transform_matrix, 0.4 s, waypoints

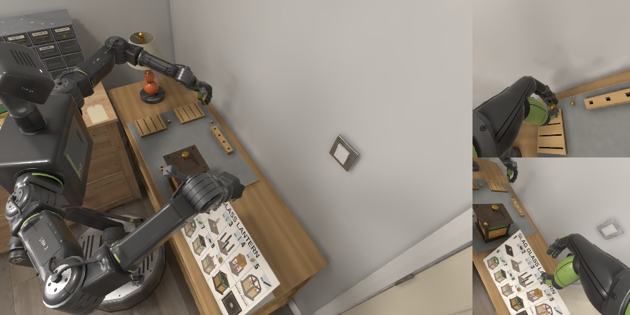R 523 -261 433, 0 1 -100, 65 76 0, 41, tips 15 19 124, 24 75 126, 6 75 125, -10 41 66, -22 39 59. L 550 437 172, 0 1 -100, -80 -60 -1, 8, tips 16 -34 124, 24 -56 125, 6 -59 126, -10 -41 59, -20 -38 55. Base. Camera 443 -654 1130, 17 60 -78, 98 -17 8
right matrix: -0.762 0.648 -0.003 0.523 0.648 0.762 0.009 -0.261 0.008 0.004 -1.000 0.433; gripper: 0.041; thumb: 0.015 0.019 0.124; index: 0.024 0.075 0.126; middle: 0.006 0.075 0.125; ring: -0.010 0.041 0.066; little: -0.022 0.039 0.059
left matrix: 0.601 -0.799 0.004 0.550 -0.799 -0.601 0.005 0.437 -0.002 -0.006 -1.000 0.172; gripper: 0.008; thumb: 0.016 -0.034 0.124; index: 0.024 -0.056 0.125; middle: 0.006 -0.059 0.126; ring: -0.010 -0.041 0.059; little: -0.020 -0.038 0.055
base: 0.000 0.000 0.000

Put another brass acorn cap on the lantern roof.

right matrix: -0.762 0.648 -0.003 0.523 0.648 0.762 0.010 -0.261 0.009 0.006 -1.000 0.433; thumb: 0.014 0.019 0.124; little: -0.021 0.039 0.058
left matrix: 0.151 -0.989 0.003 0.536 -0.989 -0.151 0.007 0.312 -0.007 -0.004 -1.000 0.209; gripper: 0.000; thumb: 0.016 -0.045 0.121; index: 0.023 -0.051 0.124; middle: 0.006 -0.054 0.124; ring: -0.010 -0.040 0.059
